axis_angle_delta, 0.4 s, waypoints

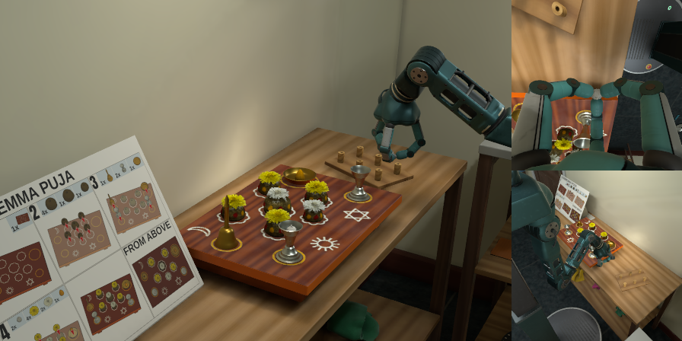R 369 13 115, 0 -1 -100, -88 47 -1, 12, tips 0 -14 136, 13 7 136, -12 7 136. Base. Camera -167 1531 763, 46 -79 -40, -86 -51 3

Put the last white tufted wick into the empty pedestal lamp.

position: 1.7 9.1 3.6; rotation: 0.05 0.03 1.00 11.4; gripper: 0.8; thumb: 0.0 0.1 -0.1; index: -0.1 -0.2 -0.1; middle: 0.1 -0.2 -0.1
base: 0.0 0.0 0.0
